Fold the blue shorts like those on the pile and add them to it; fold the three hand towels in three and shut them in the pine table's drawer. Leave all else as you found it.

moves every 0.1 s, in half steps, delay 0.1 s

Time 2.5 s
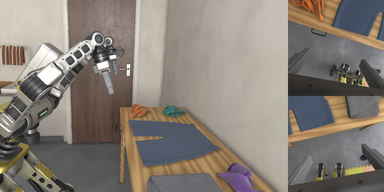C514 R470555485530595507521500402110e410546443 L449558629520598506528500404110e381549624

B500500573
B500500576
R500500500500498500500 B500500576
B500500574
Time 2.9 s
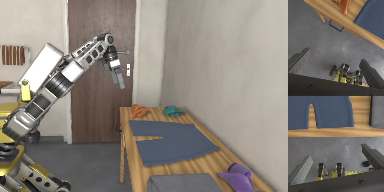C514 R474555514528595513543500409110e425546459 L421558650518598510548500413110e357549629

R500500500500500500500 B500500570
B500500564
B500500555
R499500497 B500500545
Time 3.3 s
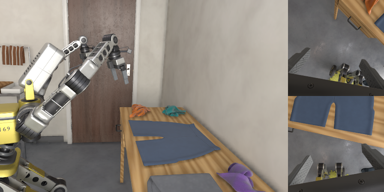C514 R472555539525595518559500419110e435546476 L394558662516598513565500424110e335549629

L501500498 B500500533
L503500499 B500500520
R501500498 L503500499 B501500508
R502500497 L504500498 B506500501
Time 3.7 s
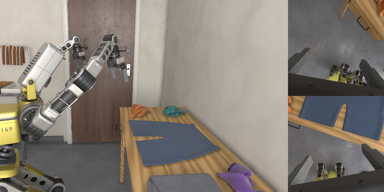C514 R470555547524595520565500424110e438546482 L384558665515598514570500428110e327549628

B515500499
B527500499
B537500499
B546500499
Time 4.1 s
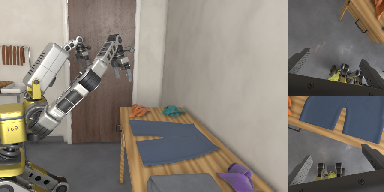C514 R480555552524595520565500424110e447546486 L394558669515598515569500428110e337549633

B553500500
B559500500
B563500499
B566500499
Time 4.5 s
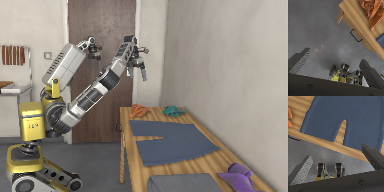C514 R501555564524595520564500423110e468546499 L416558682515598514569500428110e359549645

B568500499
B567500499
B565500499
B561500500
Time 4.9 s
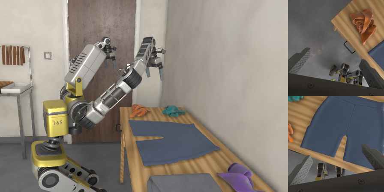C514 R527555578524595520564500423110e493546513 L442558696515598514569500428110e384549660

B555500500
B548500499
B540500499
B531500500
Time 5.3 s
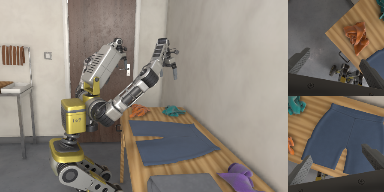C514 R546555588524595520564500423110e512546524 L461558707515598514569500428110e403549671

B521500500
B511500500
B503500497
B500500491
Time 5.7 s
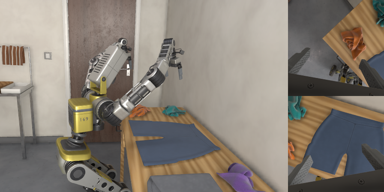C514 R551555591524595520564500423110e517546526 L466558710515598514569500427110e409549673

B499500482
B500500472
R501500498 B500500463
L503500499 B501500455
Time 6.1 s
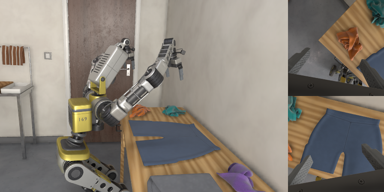C514 R552555581525595518558500418110e514546519 L477558706516598513563500422110e417549674

R501500498500502500500 B501500447
B500500440
R499500497 B500500435
B500500430
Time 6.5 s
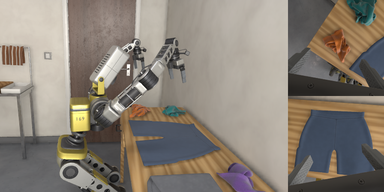C514 R553555555528595512539500408110e505546504 L505558693518598510546500411110e437549674

L503500499500502500500 B500500425
B500500421
B500500420
B500500419
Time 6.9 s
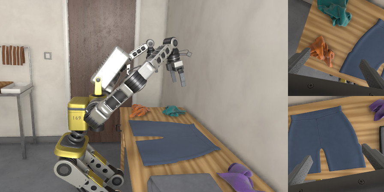C514 R549555529530595506519500402110e489546487 L530558673520598505526500403110e463549668

B500500419
B500500419
B500500422
B500500425
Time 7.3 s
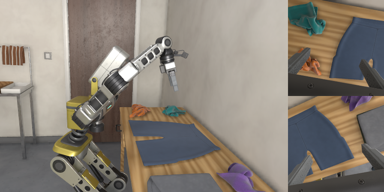C514 R537555500531595499495500400110e469546475 L554558645520598501502500400110e487549656

B500500429
B500500434
B500500441
L499500502 B500500448
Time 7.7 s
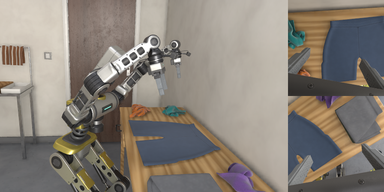C514 R522555479530595493475500403110e450546468 L568558618520598497482500402110e505549642

B500500455
R502500501 B500500463
L499500502 B500500472
B500500482
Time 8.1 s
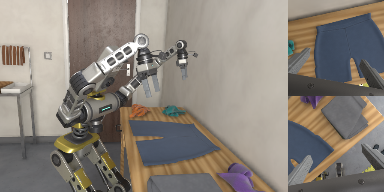C514 R512555469529595489464500407110e439546466 L573558601520598494470500404110e513549633

L501500503 B500500491
R501500503 L501500503500498500500
hold
hold
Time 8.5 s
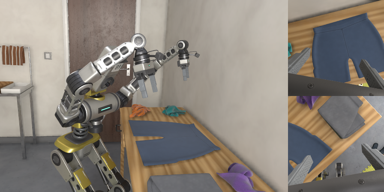C514 R511555468529595489463500407110e437546466 L573558599520598494470500405110e514549632

hold
R499504502500498500460 L502504497500500500460
R501528510501494503460 L514526474499496497460
R504554519502488508460 L527550451499492494460
R507568523502486508480 L534562439499490494476
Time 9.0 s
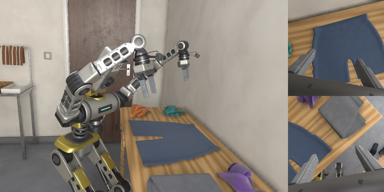C514 R510559469528596490466500406069e437548463 L575561595521598494472500404065e516550631

R504566524502486508500 L535564437499490494500
R501564524502484508500 L533562438498492492500
R504566524502484508500 L534562439498492492500e516508479
R504566524502486508500 L536562440497490493500
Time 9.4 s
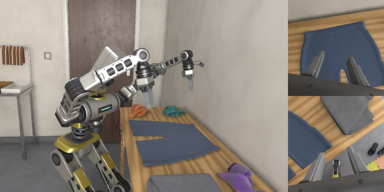C514 R511573474522597493477499403050e438554458 L583575582526596495479501402050e520553628

R502566523504486509500 L534560439497490493500
R504566524504486509500e509520489 L533562438497492493500e530524467
R504566524502484508500 L533562438500492493500
R504566524502484508500 L534562439500492493500
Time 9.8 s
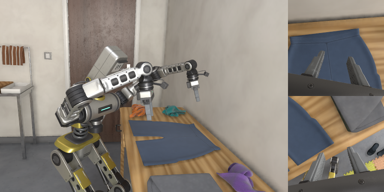C514 R512590480516599497489499401050e440559456 L591590567532595497487501401050e526557620

R502566523502486508500 L534560439497490493500
R504566524502486508500 L533560440497490493500
R504566524502486508500 L534562443497492493500
R503568518500488507500 L532564454499492494500
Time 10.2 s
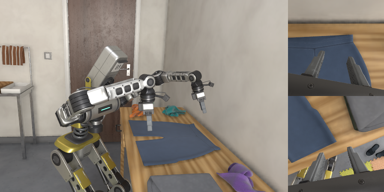C514 R513602485510599500499500400050e444565454 L598602556536593498493500400050e531562609

R503568514500488507500e514522497 L529566466500492496500
R502568511500490507500 L527568472499494497500
R504568509500492504500 L529570473499494497500
R502568511500490504500 L528568471499494497500
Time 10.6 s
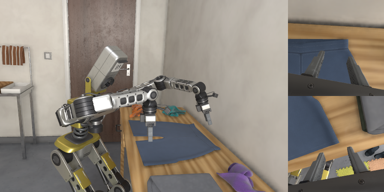C514 R513617488505600500507500400050e448570453 L604617548538592499498500400050e534570600

R502568511500490504500 L527568472499492497500
R502568511500490507500 L527568472499492497500
R504564509500492507500 L526564474499494497500
R501540506 L515540484
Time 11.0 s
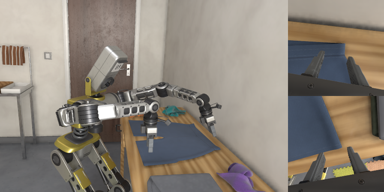C514 R514632490500600500514500401050e452577453 L610632542540592501504500400050e537579590

R501514503500498500500
hold
L502498501
hold
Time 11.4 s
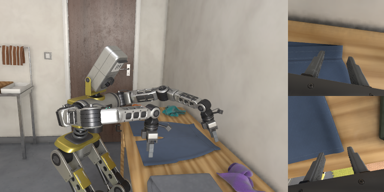C514 R514636491500600500515500401050e452578453 L612635541540591502505500400050e537581589

hold
R498512499500502500500e498498499 L506514499501498498500
R498528499500504500500 L510528499501494498500
R499536497500506500500 L513536499501492498500
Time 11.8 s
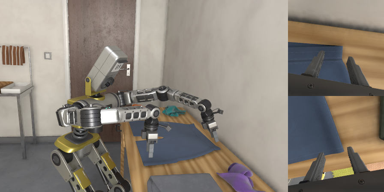C514 R514638490500600500514500401050e452578453 L613638541541591503507500400050e537583587

R498536499498506499500 L513534499501494498500
R497534498498504499500 L511532498499494497500
R496532500500504500500 L511530498499494497500
R498520499 L508520498
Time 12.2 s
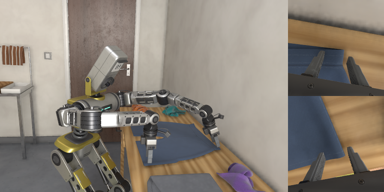C514 R513646490500600500510500401050e452581452 L615645541542591505512500401050e537588583

hold
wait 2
R500500500
R500502500 L500502500
R500506500 L502506501
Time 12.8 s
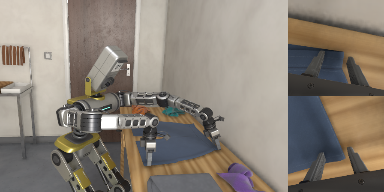C514 R513647490500600500510500401050e453582452 L616646540542590505512500401050e537589583

R500508500 L503508502
R500508500 L503506499
R500508500 L503506499
R500508500 L503506499
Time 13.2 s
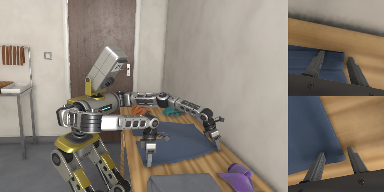C514 R513648490500600500510500400050e453583452 L616647540542591505512500401050e537590582

R500506500 L504506500
R500506500 L504506500
R500508500 L503508502
R500508500 L502508501
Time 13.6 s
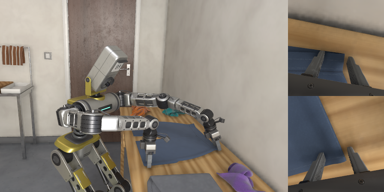C514 R513650490500600500510500400050e453584452 L617648541542591505512500401050e536592581

R500508500 L503508499
L504510500
hold
hold
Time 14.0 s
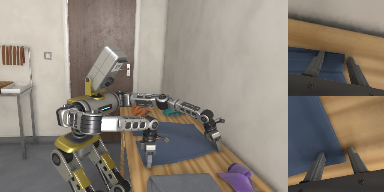C514 R513650490501600500510500401050e453584452 L617649541542590505512500401050e536593580

hold
R500506500500500500493 L502508501500500500492
hold
hold
L503510499
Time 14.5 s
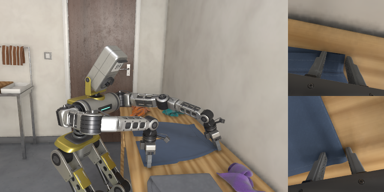C514 R513650490501600501510500401043e453584452 L617649541542590506512501401042e536593580

R499506497499500502492 L503510499499500502493
hold
hold
hold
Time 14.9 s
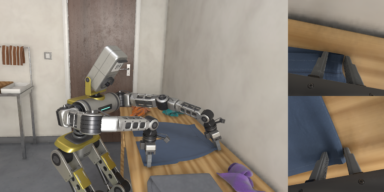C514 R513650490501600501510501401035e453584452 L618649541542591506512501401036e536593579

R499506497497500501493 L501510498500500500492
L501512498
hold
hold
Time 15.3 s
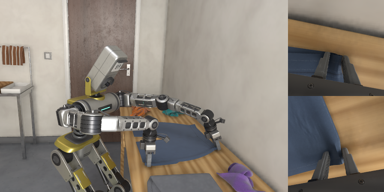C514 R513650490501600500510500401029e453584452 L618649541542590506513501401028e536593579

R499508497499500502492 L501512498499502502493
hold
hold
hold
R499506497499500502492 L501512498498500499492
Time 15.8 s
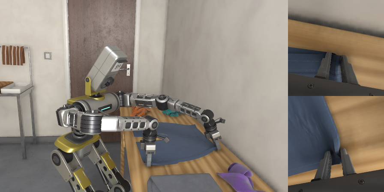C514 R513650490501600500510500400021e453584452 L618649541542591506512501401022e536593579

hold
R499508497
hold
R499508497500500500495 L500510500501500503494
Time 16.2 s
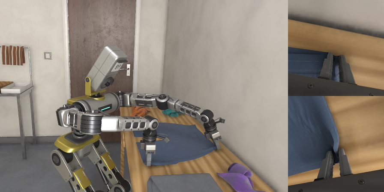C514 R513650490501600500510500400014e453584452 L618649541543590505512500401014e536593580

L500512500
R499506497
hold
hold
R499508497
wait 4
R499506497 L501512498
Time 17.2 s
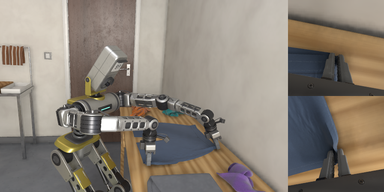C514 R513650490501600500510500400009e453584452 L618649541542590506512501401008e536593579

hold
R499508497
hold
hold
hold
hold
R499506497
hold
R499508497
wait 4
R499506497
hold
R499508497
hold
L500510500
hold
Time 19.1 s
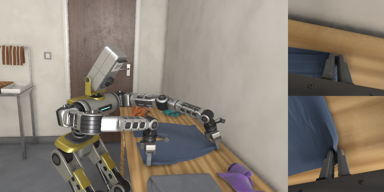C514 R513650490501600500510500400009e453584452 L618649541542590506512501401008e536593579

L500512500
R499506497
hold
hold
R499508497
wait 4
L501514498
R499506497
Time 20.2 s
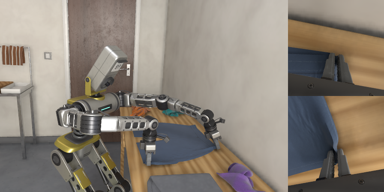C514 R513650490501600500510500400009e453584452 L618649541542590506512501401008e536593579

L500512500
R499508497
hold
hold
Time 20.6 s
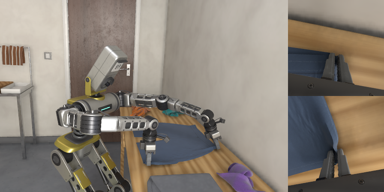C514 R513650490501600500510500400009e453584452 L618649541542590506512501401008e536593579

hold
hold
R499506497
hold
R499508497
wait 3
L501514498
R499506497
L500512500
hold
hold
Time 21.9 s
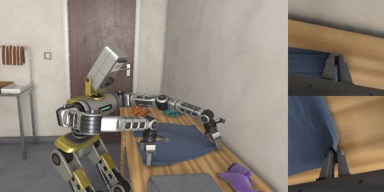C514 R513650490501600500510500400009e453584452 L618649541542590506512501401008e536593579

R496492514499502502500 L499502509500500500500
R495474530 L497490519498502499500
R496462540499504502495 L497480527499502497495
R496458540 L496472526
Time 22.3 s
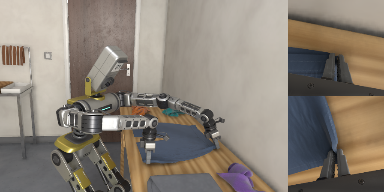C514 R513646494500600500509500400005e454581454 L617647543543590505511500401007e538589586

R494462539499504502500 L495472523499500497500
R495462537 L497474524
R496462540502502501500 L496474526499502497500
R496460540502504501500 L496474526
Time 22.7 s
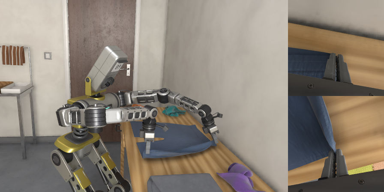C514 R512638503500600499506499400004e457577458 L616642548544589504511500401004e538583595

R495460542 L496472528
R495462542499504502500 L494474532500502500500
R496462543500506500500 L493474533501502498500
R496460543500506500500 L495474535
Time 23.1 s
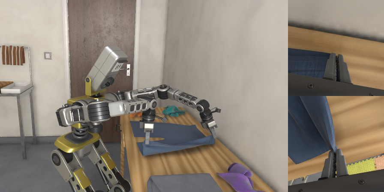C514 R511629512499600499503499400004e459572463 L615636555546589504509499400004e538579603

R496460543500504500500e510470530 L493476533
R496460543502504501500 L493476533500502500500
R496460543500506500500 L493474533
R498462541 L494476532
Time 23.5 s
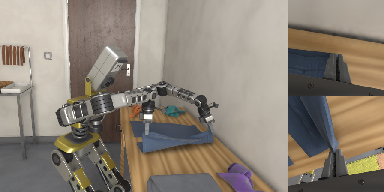C514 R510620521499600500499500400004e461566469 L613630562546589504508500400004e537576612

R497478527500502500500 L497486519501500498500
hold
L500500500
L500500500
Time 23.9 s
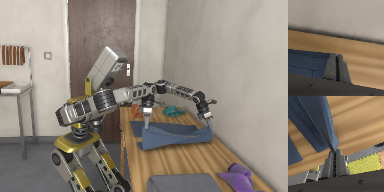C514 R509616526499600499498499400004e462564472 L613627565547588504508500400004e536575614

R500500500
hold
hold
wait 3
R498482522500504500500 L496492521
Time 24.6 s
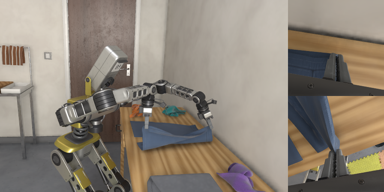C514 R510616526499600499498499400004e462564472 L613627565547588504508500400004e536575614

R497466546500506500500 L492484542
R495458556500506500500 L490480553
R496458554501506498500 L489482550
R496458554501506498500 L490482548
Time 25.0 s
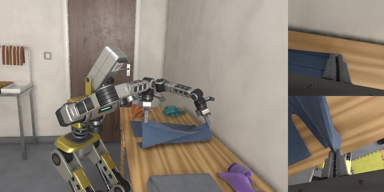C514 R509608536500600500493500400004e464560480 L611624575547588504508500400004e534574624

R494460553501506498500 L490484548
R497474546503504499500 L492496547
R500488538504504500500 L493508545501500498500
R502494534507504500500 L494514543499500497500
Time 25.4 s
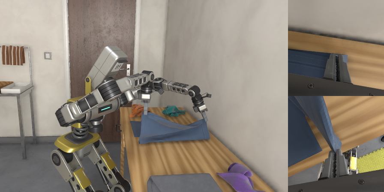C514 R508603546500600501490501401004e466557488 L609623585547588504508500400004e531576633

R500494533507502500500 L493514541
R501494532506502499500e502494520 L493514541501500498500
R503494533506502499500 L492514542501500498500
R500494533506502499500 L492512542499500497500e484528540
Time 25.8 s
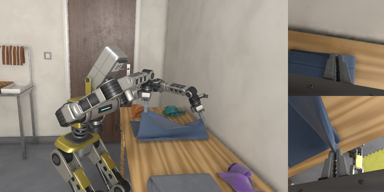C514 R508601554501600506488506401004e467557492 L607626596549587504508500400004e527579641

R500494531506502499500 L494512539
R502496520506502499500 L497508527
L499502509
hold
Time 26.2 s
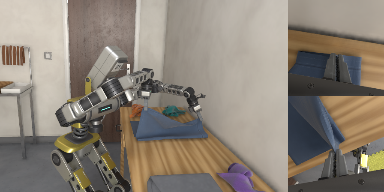C514 R508600558501600509487509401004e467557494 L606627600549587504508499400004e525583646

hold
hold
hold
hold
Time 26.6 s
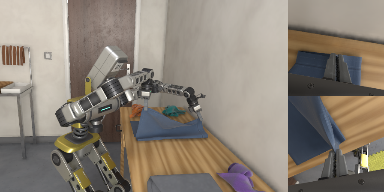C514 R508600558501600509487509401004e467557494 L606627600549587504508500400004e525583646

hold
R499500502 L501500498 B500500501
L500500496501502498500 B500500503
R500500504 L502500494 B500500505
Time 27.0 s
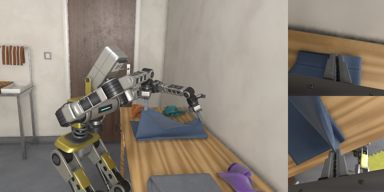C514 R508600558501600509488509401004e468557494 L606627600550587504508500400004e525583646

R500500504500498500500 L503500492 B500500507
R500500504 L503500488500502500500 B500500508
R500500504 L504500483 B500500509
L503500481500504500500 B500500511
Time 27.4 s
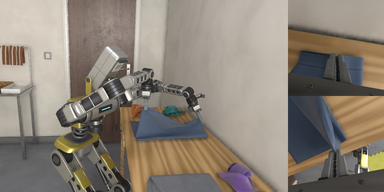C514 R508600561501600509491509401004e469557496 L606628602550587505509500400004e524582647

R501500503500498500500 L505500477 B500500513
R501500506 L506498473500504500500 B500500514
L506498468500506500500 B500500515
R500498504500498500500 L508500465500506500500 B500500517
